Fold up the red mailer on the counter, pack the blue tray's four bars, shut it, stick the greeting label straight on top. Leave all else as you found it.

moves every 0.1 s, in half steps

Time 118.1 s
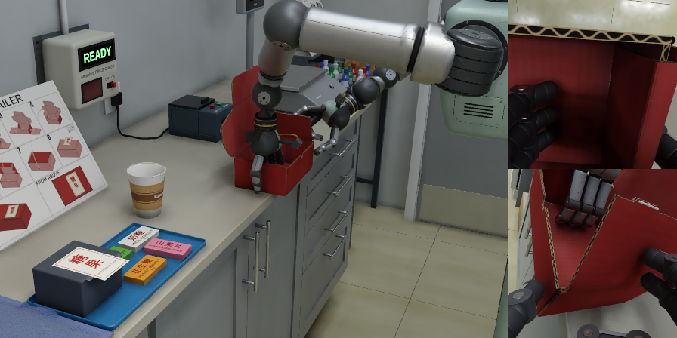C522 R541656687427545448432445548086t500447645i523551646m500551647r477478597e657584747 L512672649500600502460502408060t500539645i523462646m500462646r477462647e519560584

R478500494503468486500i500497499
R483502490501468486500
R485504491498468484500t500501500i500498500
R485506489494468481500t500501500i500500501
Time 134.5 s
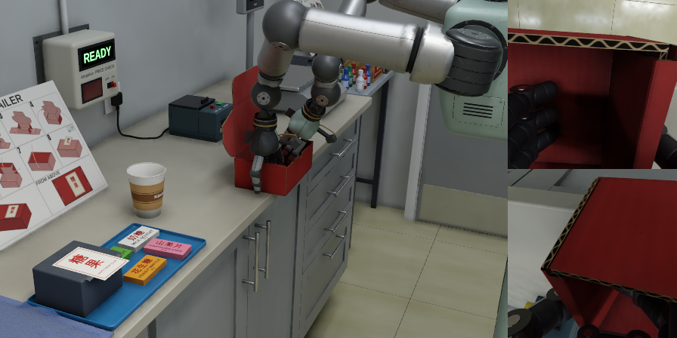C522 R530664690466582546462533414021t500487644i523533648m500525648r477478597e577553703 L512672649501600502460502408060t500539645i523462646m500462646r477462646e519561584

hold
Rt500516494m500493499 Li500501500m500501500r500501500
Li500501501m500501501r500502501
Rm500493500
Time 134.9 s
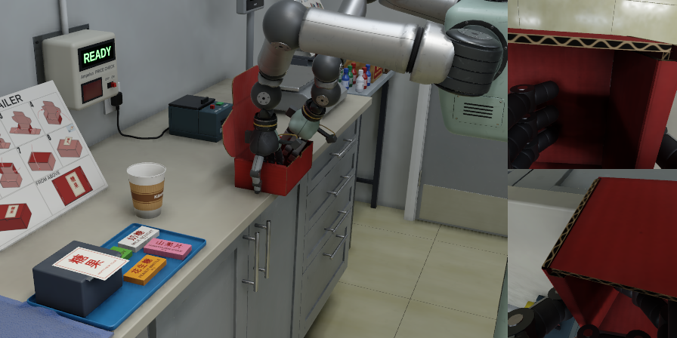C522 R530664690466581547462534414021t500487645i523533649m500526649r477478597e577553702 L512672649501600502460502408059t500539645i523462646m500462646r477462646e519561584

L503514494m500501501r500502501
Lm500500501
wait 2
R498502498
R500502498
R500500500
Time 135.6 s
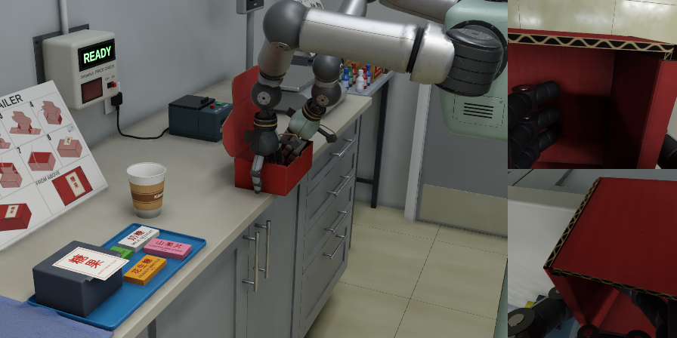C522 R530664690466581547462534414021t500487645i523534649m500526650r477478597e577553703 L512672649501600502460502408058t500539645i523463647m500463647r477463647e519561584

R500500502
R502500502
R502498504
R502498504t500514494
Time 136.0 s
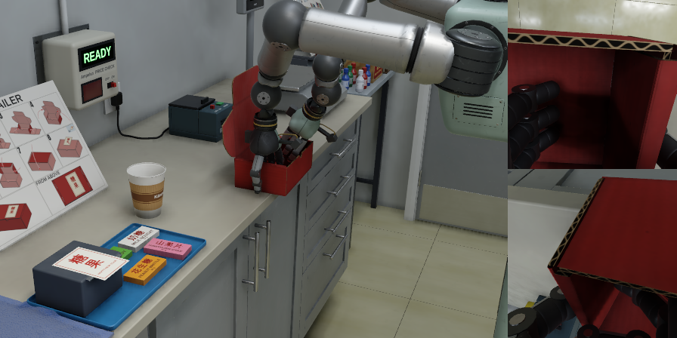C522 R531664691466582546462533414020t500489644i523534649m500527650r477478597e578553703 L512672649501600502460503408058t500539645i523463647m500463647r477463647e519561584

R502498504t500514495i500490499
R502496504
R502496504m500491499
R502498504t500513495i500489499 L503512492
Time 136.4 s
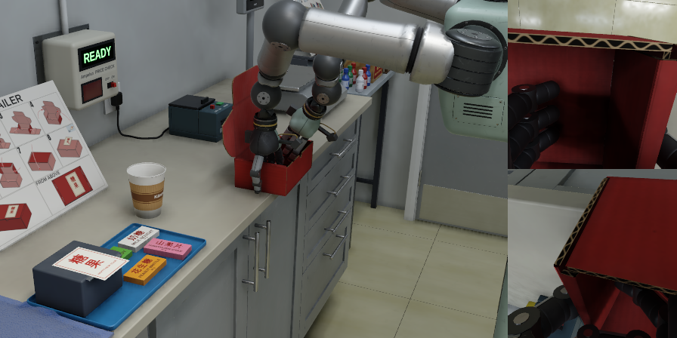C522 R531664692466582546463533414018t500491645i523535649m500527650r477478597e578553704 L512672649501600502460503408058t500539645i523463647m500463647r477463647e519561584

hold
L503514492
hold
hold
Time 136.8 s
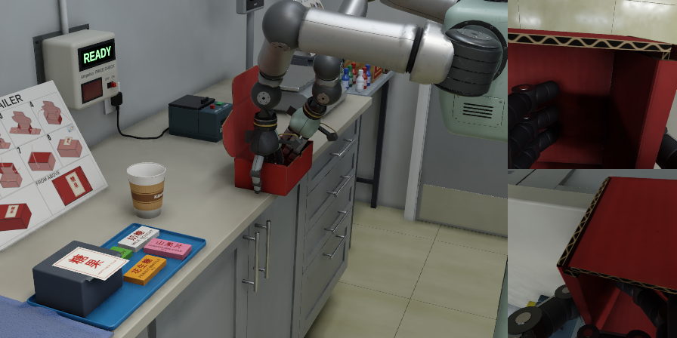C522 R531664692466582546463533414018t500493645i523535650m500528650r477478597e578552704 L512672649501600502460502408059t500539645i523463647m500463647r477463647e519561584

Rt500505498
Rt500517489m500491499
Ri500490499
Rm500492500
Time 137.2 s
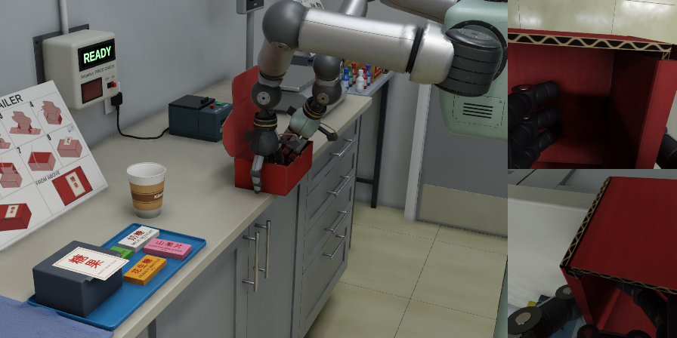C522 R531664692466582546462533414017t500494644i523535650m500528651r477478597e578552704 L512672649501600502460502408059t500539645i523463647m500463647r477463647e519561584

Rt500515490i500489499m500491500
Rm500490499
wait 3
R502498502
R504498504
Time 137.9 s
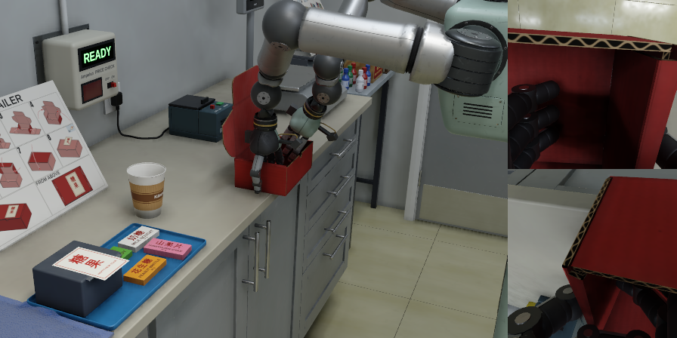C522 R531664692466582546463533413016t500494643i523535650m500528651r477478597e579552705 L512672649501600502460502408059t500539645i523463647m500463647r477463647e519561584

R503498506
R504496504
R503496506
R503498506
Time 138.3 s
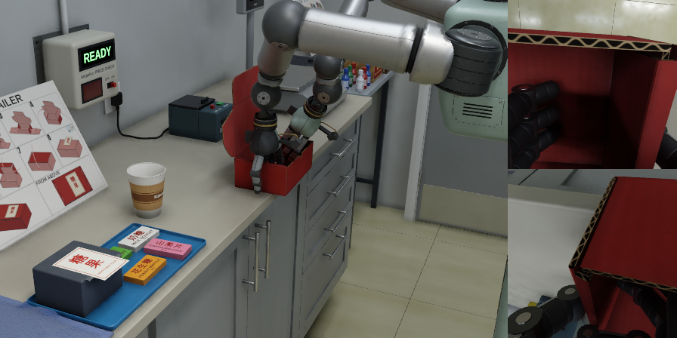C522 R531664693465582546463533413015t500496642i523535650m500529651r477478597e579552705 L512672649501600502460502408059t500539645i523463647m500463647r477463647e519561584

hold
hold
R502498504
Rt500505497
Rt500518486
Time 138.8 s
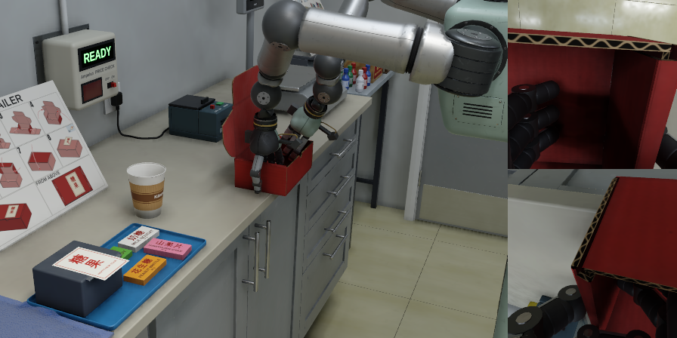C522 R531664693465582546463533413014t500497641i523535650m500529651r477478597e579552706 L512672649501600502460503408059t500539645i523463647m500463647r477463647e519561584

hold
Rt500517487i500490499
Rm500490499
Rt500513491i500491500
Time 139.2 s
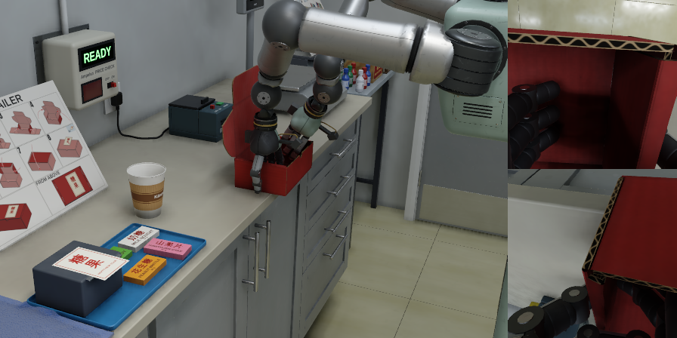C522 R532664694466582547463534414010t500501638i523532650m500529651r477478597e579552706 L512672649501600502460502408058t500539645i523463647m500463647r477463647e519560584

hold
hold
hold
hold
R500500498
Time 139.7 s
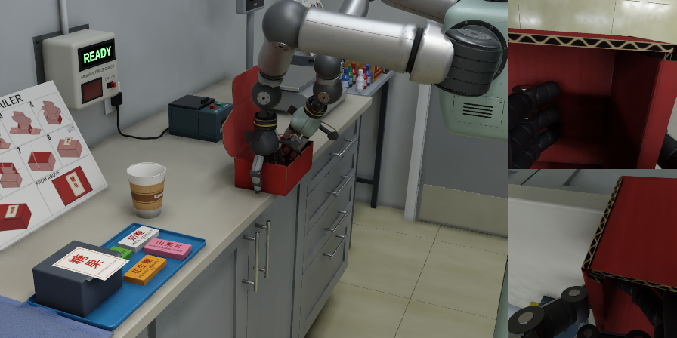C522 R532664694466582547463534414010t500501639i523532651m500528652r477478597e579552706 L512672649501600502460502408058t500539645i523463647m500463647r477463647e519561584

R500502498
R500506498
R500508498
R500510498
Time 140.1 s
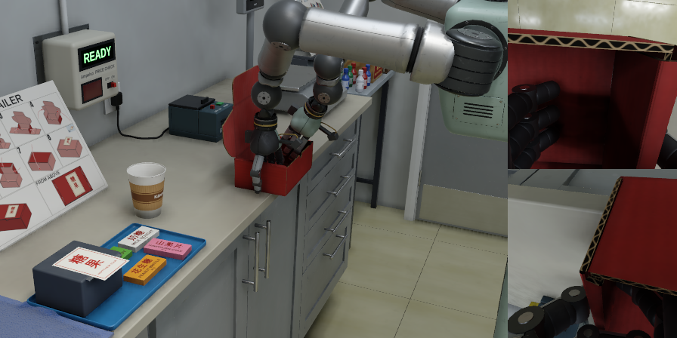C522 R532664694465581547462533414009t500501639i523532651m500528652r477478597e579553706 L512672649501600502460502408058t500539645i523463647m500463647r477463647e519561584

R500512498
R500514498
R502516498
R502520498
R502522500
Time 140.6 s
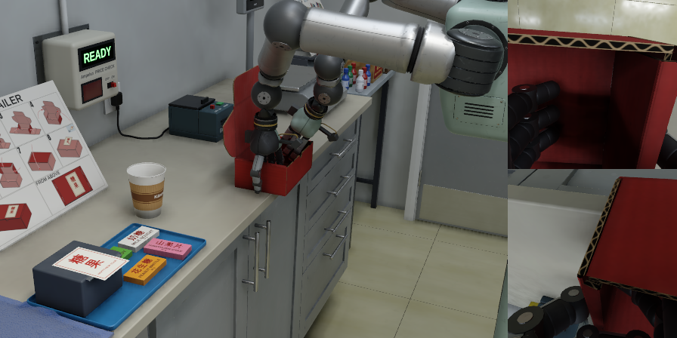C522 R531664694465581546462533413009t500501639i523531651m500527651r477478596e579553706 L512672649501600502461502408058t500539645i523463647m500463647r477463647e519561585

Rr500500502
R502520500r500501503
Rr500501504
Rm500492500r500502506
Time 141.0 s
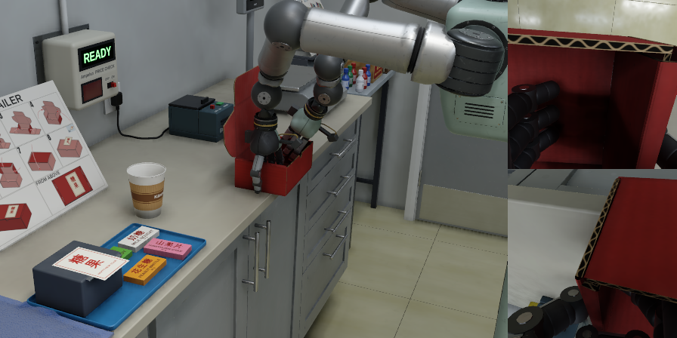C522 R531664694465581546462533413009t500500639i523531651m500527651r477478596e579553706 L512672649500600502461502408058t500539645i523463647m500463647r477463647e519561585

Rr500502507
hold
hold
hold
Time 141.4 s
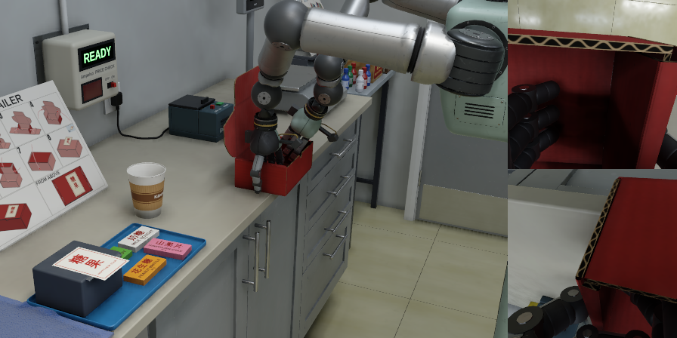C522 R531664694464581546462533413009t500500639i523531651m500527652r477477598e579553706 L512672649500600502461502408058t500539645i523463647m500463647r477463647e519561585

R502514500e493504489 L501472494t500499500i500501500m500501500r500501500
R502508500 L501430494t500498500
R502502500 L500400500t500494499i500503499m500503499r500503499
R502496498 L501402492t500499501i500501500m500501500r500501500
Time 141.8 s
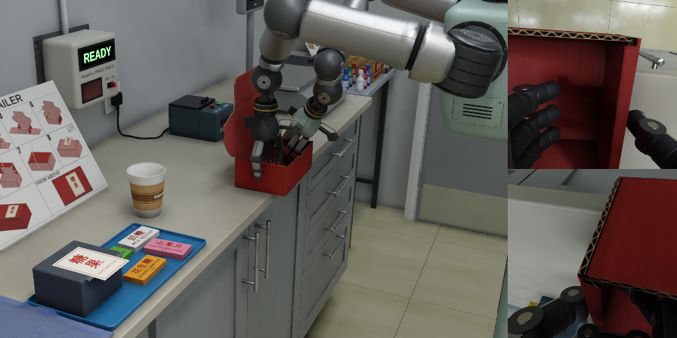C522 R531664694465582546462533413010t500501639i523531651m500528652r477478599e579552706 L512660648500600500460500408055t500537644i523464647m500464647r477464647e520553582

R502496498i500491499r500501497 L489420465e504444462
R502498500i500490499m500491499 L476442431t500501500i500499500m500499500r500499500
R497498512r500500495 L464466408
R489500527 L453490399
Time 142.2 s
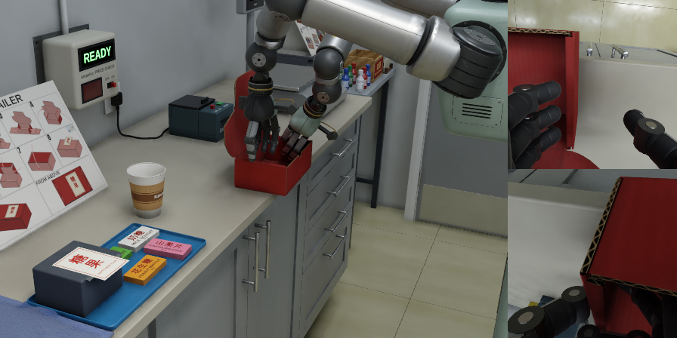C522 R531664694465582546463533413010t500501639i523532651m500529653r477479597e580552706 L508647639500600500460500408055t500537645i523464647m500464647r477464647e519543569

R487500535r500499500 L447508405500498500500
R487500535m500490499r500500502e512512521 L446516417500496500500e493508443
R486500537e513522529 L445520423498496500500e496512453
R488500537e514522525 L445518427498496500500e493530451
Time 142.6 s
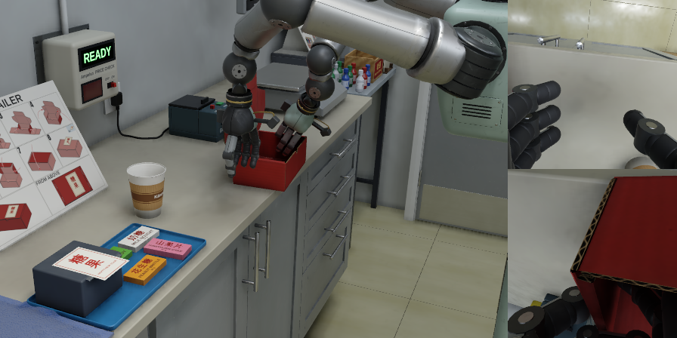C522 R527664702466582546463533413010t500502639i523532651m500529653r477478597e583554712 L493649616500600500462500407055t500537645i523464646m500464647r477464647e517545553

R488500537e512524523 L447520425500496500500
R487500531e512528523 L445520423500496500500
R494500520 L443520422500496500500e497528464
L445520425500496500500e498536462
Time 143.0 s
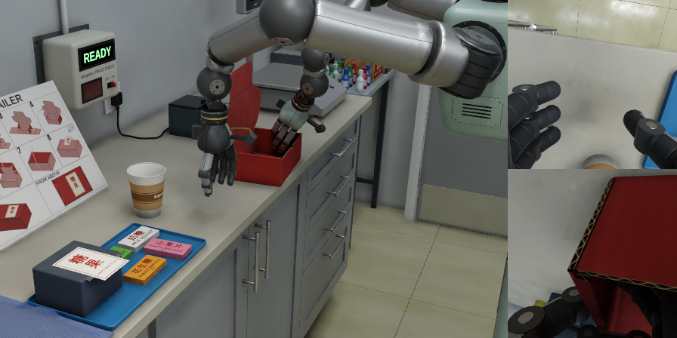C522 R524664709466582546463533413010t500502639i523531651m500530653r477479597e587557718 L480654600500600500465500406055t500537645i523464646m500464647r477464647e517551542

R502498500 L447520423500496500500
L451518427498496502500
L470510455
L491502487
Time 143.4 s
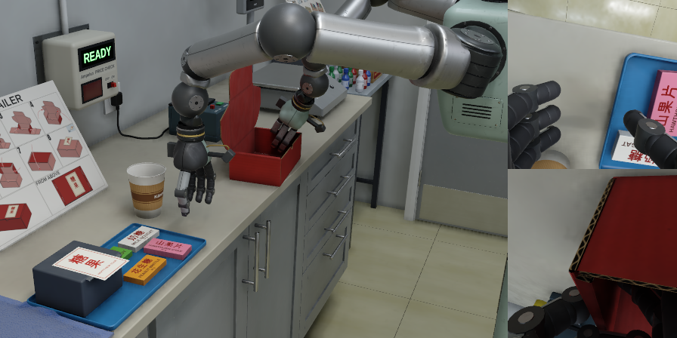C522 R524664708466582546463533413010t500501639i523531651m500529653r477479597e587557718 L469658585500600500467500405055t500537645i523464646m500464647r477464647e517555536

hold
hold
hold
hold
R504500502 L504498502
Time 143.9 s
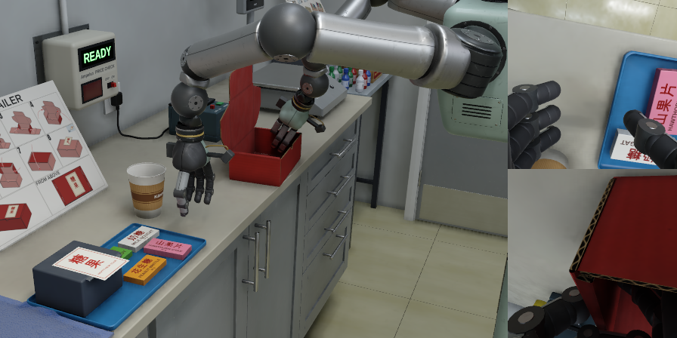C522 R524664708465582546463533413010t500502639i523531651m500529653r477479597e587557718 L469658585500600499467499405055t500537645i523464646m500464647r477464647e517555536

R506500505 L506496505
hold
hold
hold
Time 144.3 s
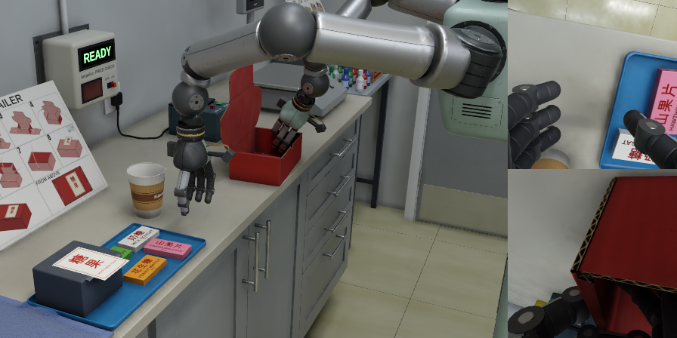C522 R525664709465582546463533413010t500502639i523531651m500530653r477479597e588557718 L469658586500600499467499405055t500537645i523464646m500464647r477464647e517555536

hold
B500507500
B500520500
B499534499
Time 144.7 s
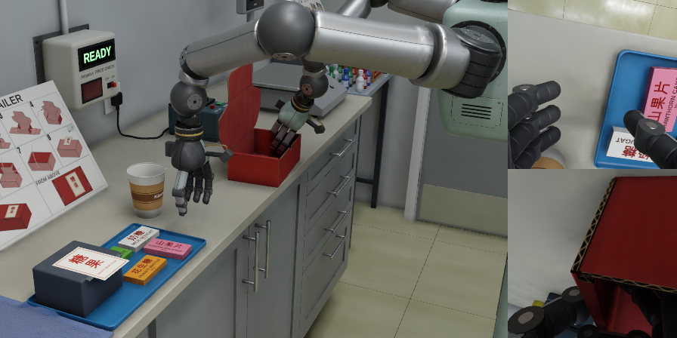C522 R523664706465582546462532413010t500501639i523531651m500529653r477479597e586557715 L468657583499600499467498406055t500537645i523464646m500464647r477464647e515555533

B499544500
B499546500
B499540500
B499528500
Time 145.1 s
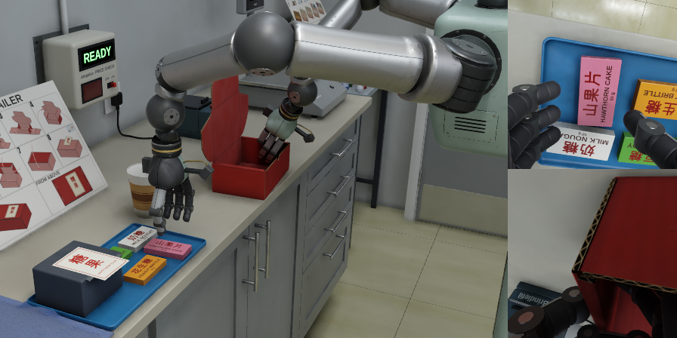C522 R515663687466582547463534414010t500501639i523531651m500529653r477479597e578557698 L459658564500600500467500405055t500537645i523464646m500464647r477464647e507555516

hold
hold
hold
L502498500500500500500
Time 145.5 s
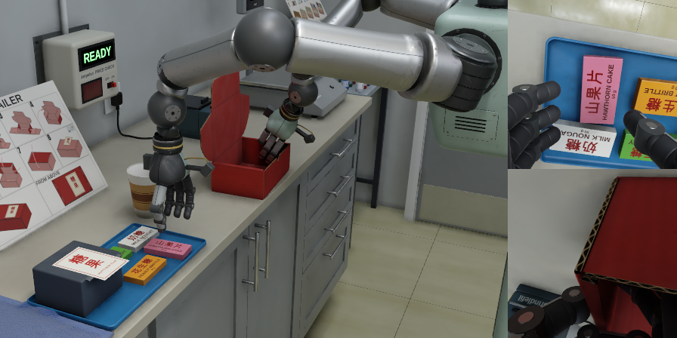C522 R515664688465582546462533413010t500502639i523532651m500529653r477479597e578557696 L460657565500600499467499406055t500537645i523464646m500464647r477464647e506555514

hold
hold
hold
hold
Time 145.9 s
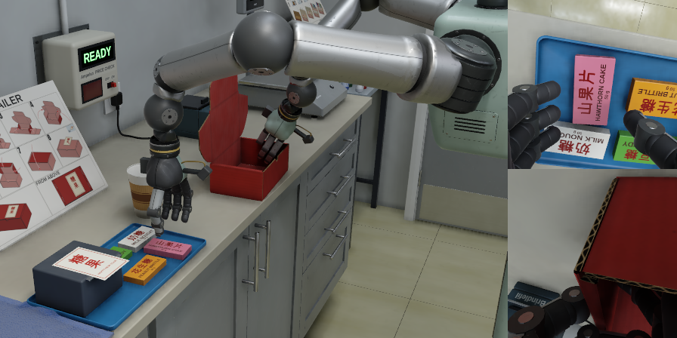C522 R514664686466582546463533413010t500501639i523532651m500529653r477479597e577557695 L459658562500600500467500406055t500537645i523464646m500464647r477464647e506555514

L505496507
hold
R502498500500500500500 L502498500
L502502496
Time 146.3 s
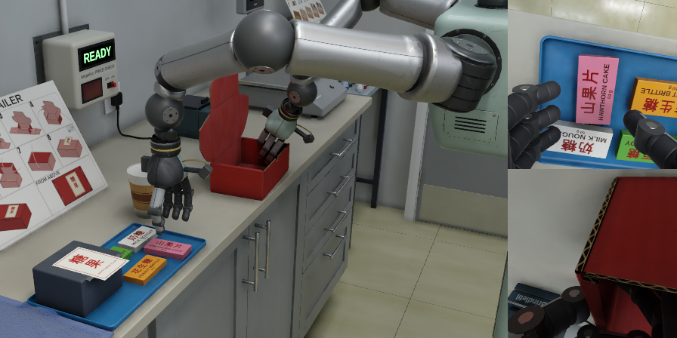C522 R514664686466582546462533413010t500502639i523532651m500529653r477479597e577557696 L459658563500600499467499406055t500537645i523464646m500464647r477464647e506555514

L504522498e495520506
L504542502e491542507
L504546502500502500500
L502540500
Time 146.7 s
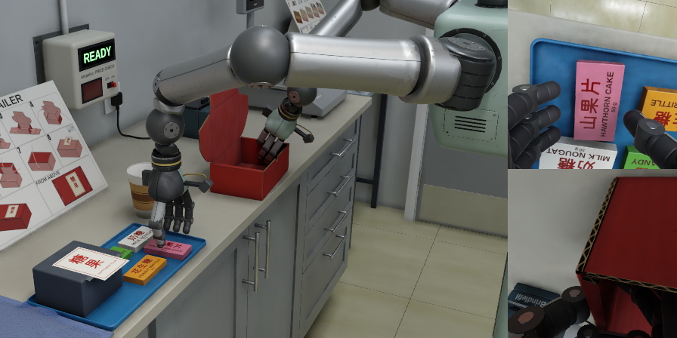C522 R514663686465582546462532413010t500502639i523532651m500529653r477479597e578557696 L459665563500600499467500406055t500537645i523464646m500464647r477464647e505561514

L504532500
L504522502
L504510502
L504502500
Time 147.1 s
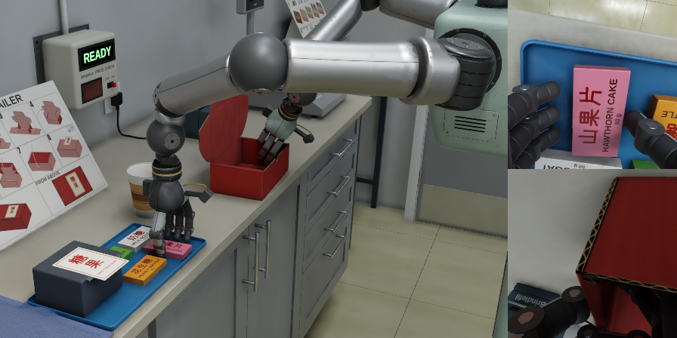C522 R514664686465582545463532413010t500502639i523532651m500529653r477479597e577557696 L459671564500600499466500406056t500537645i523464646m500464647r477464647e505564515

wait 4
L502498498
hold
hold
hold
Lt500497500i500503500m500503500r500503500
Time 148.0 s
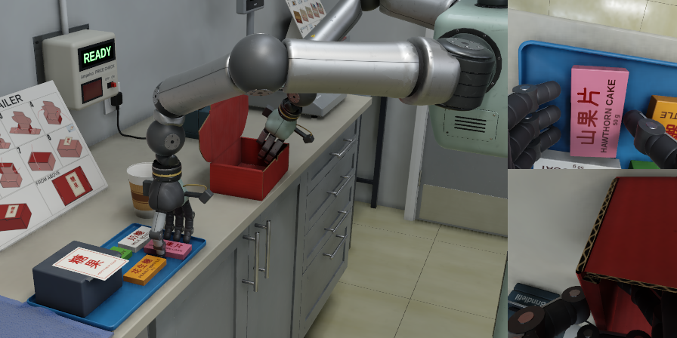C522 R514664686465582545463532413010t500502639i523532651m500529653r477479597e577557696 L459671563500600500466500406055t500537645i523464646m500464647r477464647e505564515

Lt500493500i500507500m500507500r500507500
Lt500490500i500510500m500510500r500510500
Lt500495500i500503500m500503500r500503500
Lt500497500i500501500m500501500r500501500
Lt500493498i500503499m500502499r500502499
Lt500490498i500505499m500505499r500505499
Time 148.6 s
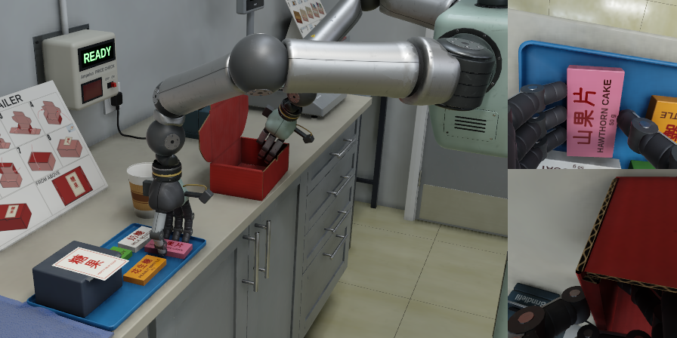C522 R514664686465582545463532413010t500502639i523532651m500529653r477479597e577557696 L459671563500600500466500406042t500530645i523470646m500471646r477471646e505564515

hold
Lt500490498i500507499m500506499r500506499
Lt500490498
Lm500506499
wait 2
Rt500507496i500495500m500495500 L502464500
R502498498t500499500i500499500m500499500 L502430500
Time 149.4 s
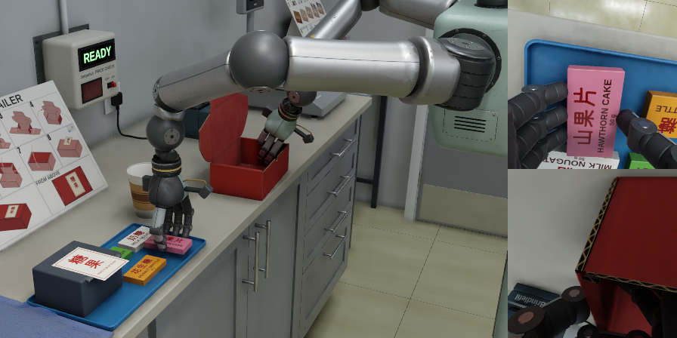C522 R514664686466582546463532413011t500501639i523532652m500530653r477479597e578557696 L459666563500600500466500406041t500530645i523471646m500471646r477471646e505563514

R502496496i500501500m500501500 L506408503
R503496494r500501501 L511404509e508454499
Rt500500499i500501499m500501499 L523420534500500500500e504458516
R500494498t500498500r500502504 L538444564e499470534
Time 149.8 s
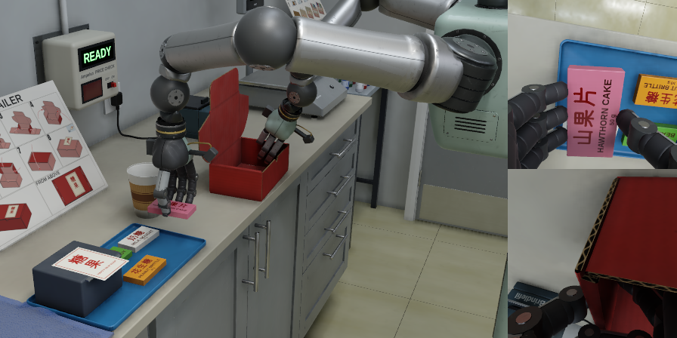C522 R514663685466582546463533413014t500499639i523533651m500531653r477479598e577557695 L462648568500600500466500406041t500530645i523471646m500471646r477471646e507553513

R500480498t500486503i500496497m500497496r500515528 L554470591e493484554
R500464498496500498500t500477505i500496497r500527538 L564488610500502500500e489496569
R502452498485504493500t500477504i500499497m500498496r500533533 L570496615e492492582
R502446498473504485500t500482503i500503498m500502497r500535522 L568494615e499480592
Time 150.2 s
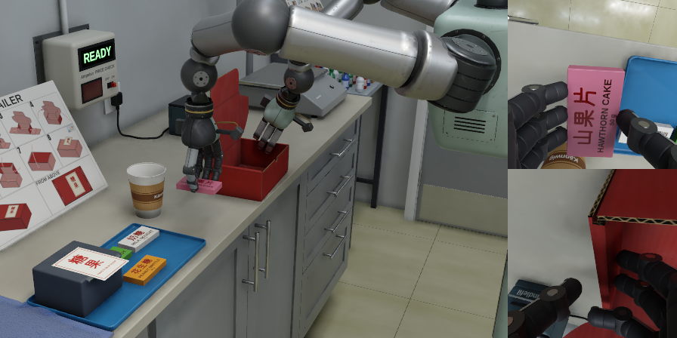C522 R514655684470586540462528412031t500479644i523530648m500527648r477507636e579553696 L476646592500600500465500406041t500530645i523471646m500471646r477471646e506550526

R504442502466498479500t500486502i500507499m500505498r500527513 L567494617e503486601
R506440505464490477500t500487501i500509499m500508499r500526507 L565496619500502500500
R509444513470474479500t500490501m500507500r500520503 L557498620
R510450519480458482500t500493500i500503500r500512501 L549500621
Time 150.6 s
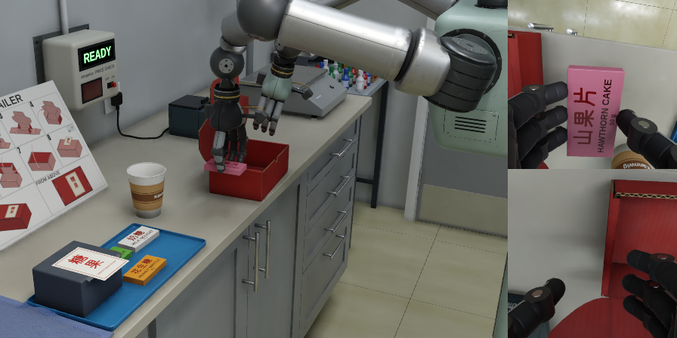C522 R515643685481597515479511403052t500465645i523539647m500535647r477537647e589546704 L490645619500600499465500406041t500530645i523471646m500471646r477471646e507549548

R514452523486448483500i500499500m500502500 L543500623
R514454523485444485500r500501500 L535500624502500502500e543512625
R508456523487444487500i500497500r500499500 L530500625
R504458522489444489500i500498500r500498500e497476488 L529502623
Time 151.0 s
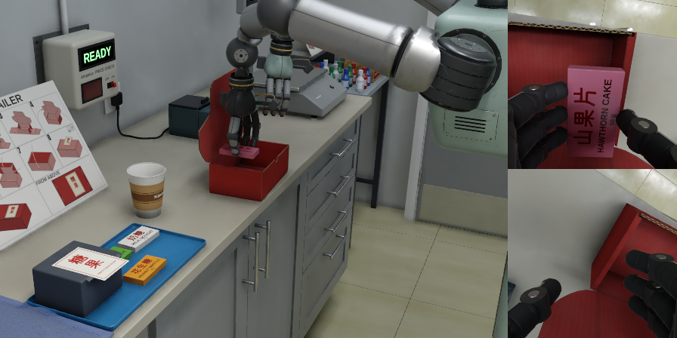C522 R517633691489599498522501402056t500463645i523537647m500536647r477539647e596542706 L497646647500600499465500406041t500530645i523471646m500471646r477471646e516552575

R494460522491442493500r500497500e490476481 L524520607
R484462521490442497500r500497500 L518532582
R474466518492442501500 L510522543
R464468517493442505500 L501504510
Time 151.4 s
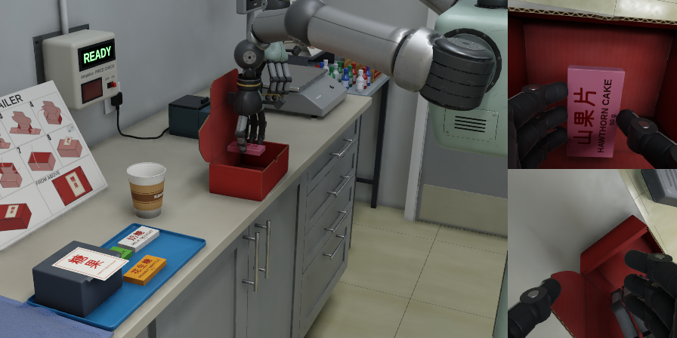C522 R514627695493599488557494418056t500463645i523536647m500536647r477537647e593537702 L501651662501600499464499407041t500530645i523471646m500471646r477471646e531561595

R458472516493442509500e457506468
R454474516491442511500e447512461
R454478520491442511500e436520450
R456476520493446511500e431526439
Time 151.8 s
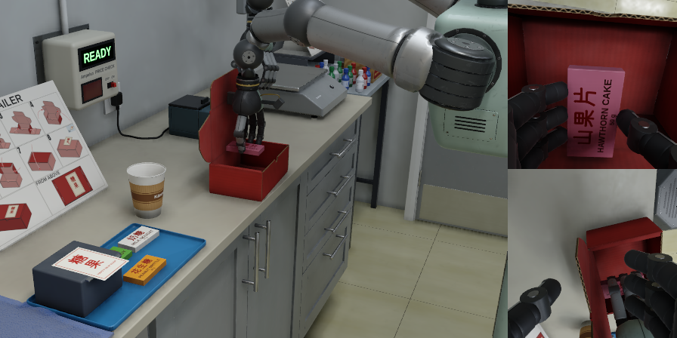C522 R502621700494597476589495456056t500463645i523536647m500536647r477536647e583538694 L500651662500600500464500407041t500530645i523471646m500471646r477471646e531560595

R473486510497466508500
R492492499500488504500
L505496494
hold
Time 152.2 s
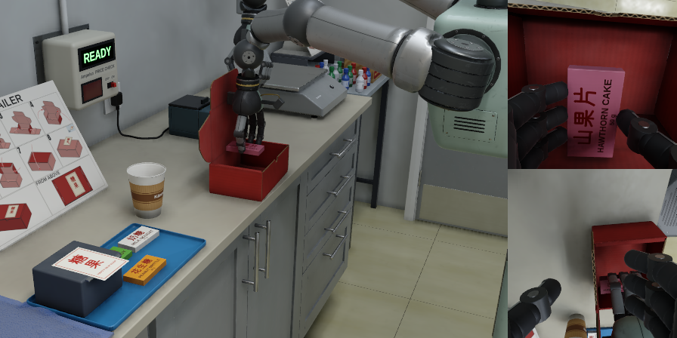C522 R500619701494596475594497465056t500463645i523536647m500536647r477536647e578540689 L501651662500600500464500407041t500530645i523471646m500471646r477471646e530560595

hold
hold
R501500494 L501500492
R501500490 L501500488
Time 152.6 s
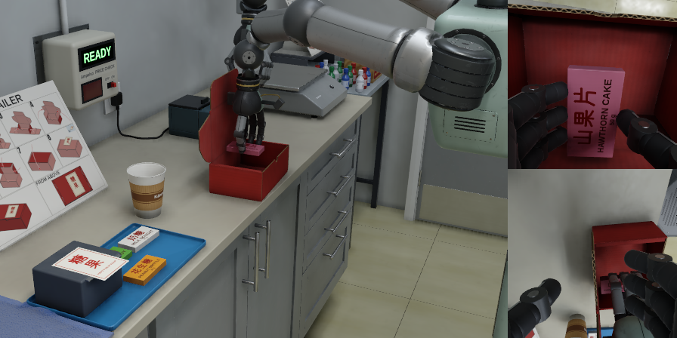C522 R499619701494597475594497465056t500463645i523536647m500536647r477536647e578540689 L500651662500600500464500407041t500530645i523471646m500471646r477471646e530561595

R501498490
hold
hold
hold
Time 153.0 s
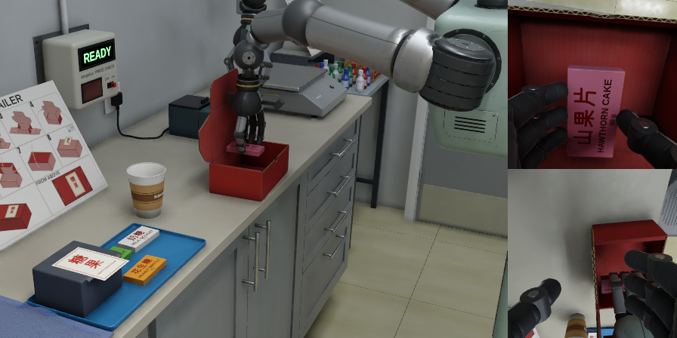C522 R499619701494597475594497465056t500463645i523536647m500536647r477536647e578540689 L501651661500600500464500407041t500530645i523471646m500471646r477471646e530560594

L501526492
L501554490
L503562490
L503556490
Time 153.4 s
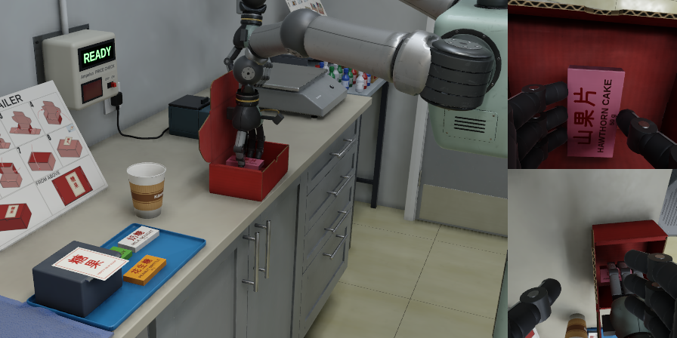C522 R499619701494597475594497465056t500463645i523536647m500536647r477536647e578540689 L500662660500600500465500406041t500530645i523471646m500471646r477471646e529566594

L503548490
L503538492
L503528494
L504518496
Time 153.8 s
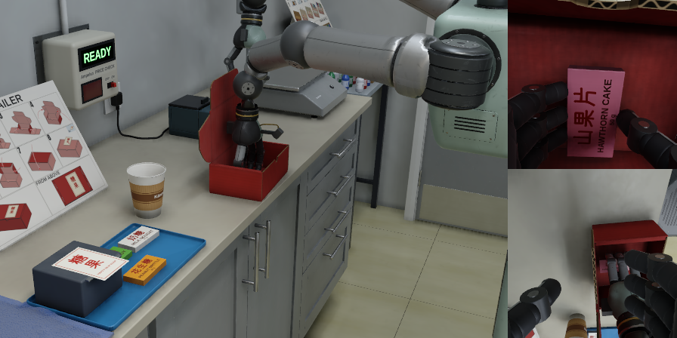C522 R499619701493597475594497465056t500463645i523536647m500536647r477536647e578540689 L500671660500600500465500406041t500530645i523471646m500471646r477471646e529572595

hold
L503500494
hold
hold
hold
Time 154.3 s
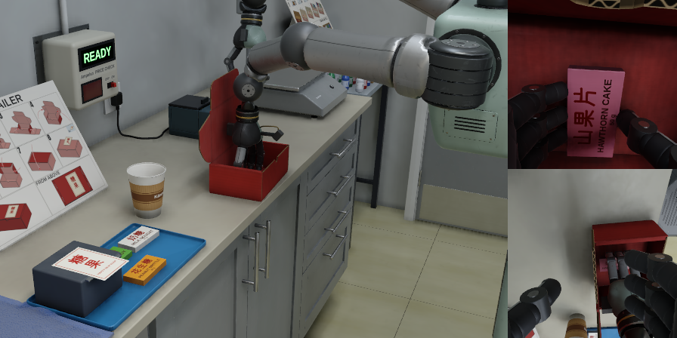C522 R499619701494597475594497465056t500463645i523536647m500536647r477536647e578540689 L500671660500600500465500406041t500530645i523471646m500471646r477471646e529573595

hold
hold
L504496496
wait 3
Lt500494499i500503500m500503500r500503500
Lt500501500i500501500m500501500r500501500
Li500499500m500499500r500499500
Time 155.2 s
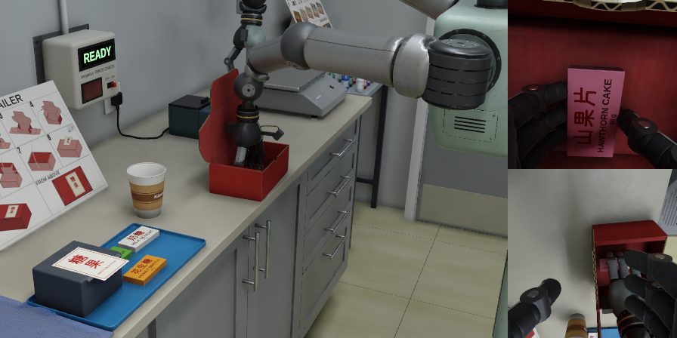C522 R499619701494597475594497465056t500463645i523536647m500536647r477536647e578540689 L501671660500600500465500406043t500531645i523471647m500471647r477471647e529573595

hold
Lt500501500i500499500m500499500r500499500
Li500498500m500498500r500498500
Lt500505500i500495500m500495500r500495500
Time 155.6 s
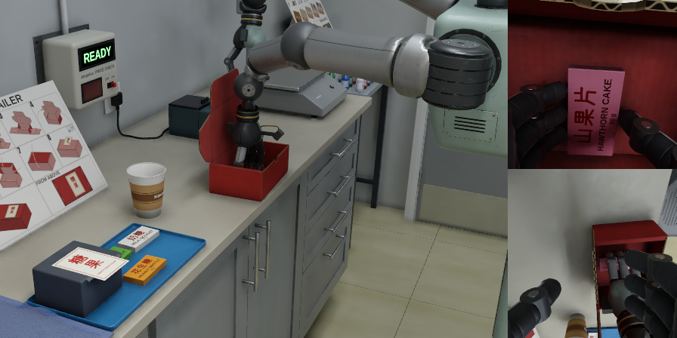C522 R499619701494597475594497465056t500463645i523536647m500536647r477536647e578540689 L501671660500600500465500406046t500533645i523469647m500469647r477469647e529573595

Lt500505500i500495500m500495500r500494500
Lm500496500
hold
hold
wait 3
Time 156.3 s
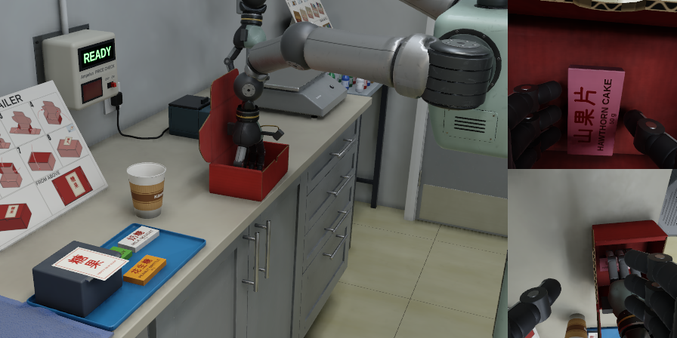C522 R499619701494597475594497465056t500463645i523536647m500536647r477536647e578540689 L501671660500600500465500406055t500537645i523465647m500465647r477464647e529573595

L503476494
L505438494
L503416486
L501418472e481438472
